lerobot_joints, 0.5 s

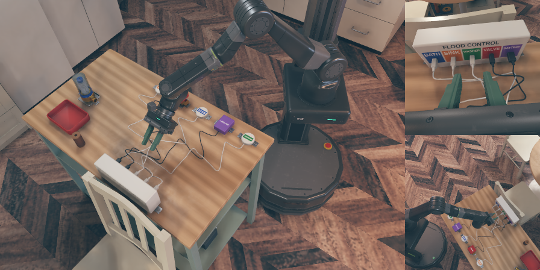R joints 67 54 62 62 30 99, 411 -660 132, 67 -44 -60, -55 -84 0, 32. Torso joints 473. Base. Camera 1110 -336 1202, -57 -10 -81, -8 99 -6
{"j1.pos": 67.3, "j2.pos": 54.4, "j3.pos": 62.2, "j4.pos": 62.1, "j5.pos": 30.5, "j6.pos": 99.3, "grip.pos": 29, "t1.pos": 473.3, "forward.pos": 0.0, "left.pos": 0.0, "turn_left.pos": 0.0}

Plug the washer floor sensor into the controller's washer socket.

{"j1.pos": 67.9, "j2.pos": 52.5, "j3.pos": 64.0, "j4.pos": 61.8, "j5.pos": 31.3, "j6.pos": 99.2, "grip.pos": 29, "t1.pos": 473.3, "forward.pos": 0.0, "left.pos": 0.0, "turn_left.pos": 0.0}
